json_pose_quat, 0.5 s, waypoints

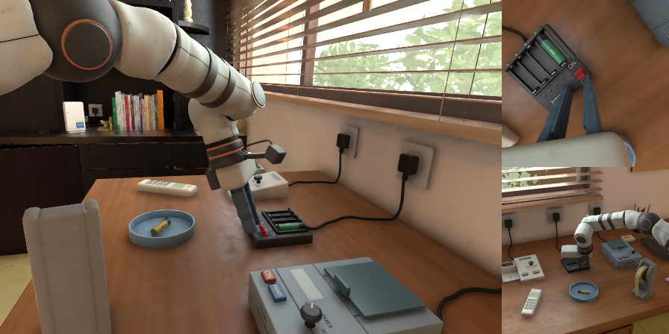R 477 -486 38, -10 -35 -93, -99 8 7, 24. Camera -19 -530 283, 96 9 -27, 10 -99 4
{"arm": {"position": [0.477, -0.486, 0.038], "rotation": [0.158, 0.671, -0.718, 0.096], "gripper": 0.024}}

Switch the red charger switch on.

{"arm": {"position": [0.478, -0.491, 0.031], "rotation": [0.174, 0.720, -0.667, 0.085]}}
